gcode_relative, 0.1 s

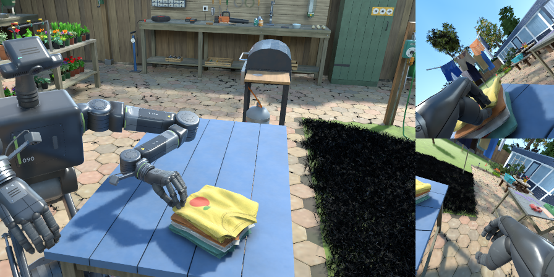R 611 -88 211, 0 18 -98, 96 28 5, 36, tips 15 22 124, 21 72 125, 4 72 125, -12 73 121, -27 74 109. L 516 291 82, 64 24 -73, -68 -26 -68, 4, tips 15 -33 125, 21 -51 126, 4 -52 127, -13 -48 121, -27 -49 110. Base. Camera 1277 -154 708, -74 53 -42, 58 82 2

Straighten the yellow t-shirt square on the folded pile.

T1 G91 G1 X0.0 Y0.0 Z0.0 A0.0 B0.0 C0.0 S35.9
T2 G91 G1 X0.0 Y0.0 Z0.0 A0.0 B0.0 C0.0 S0.0
T2 M100 (middle) 0.2 1.3 -0.9
